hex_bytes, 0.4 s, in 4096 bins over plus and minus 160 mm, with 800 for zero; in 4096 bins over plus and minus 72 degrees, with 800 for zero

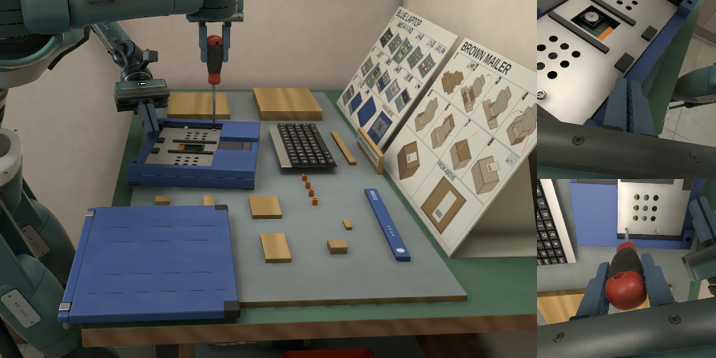R -102 306 1442, 0 100 0, -97 0 -24, 33. L -229 457 1399, 34 56 -75, -91 1 -41, 3. Base. Camera 506, 1 37 93, 100 -3 0

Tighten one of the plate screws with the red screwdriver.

7FF81C8048047FCD37D56800800800800800800F0A800800800
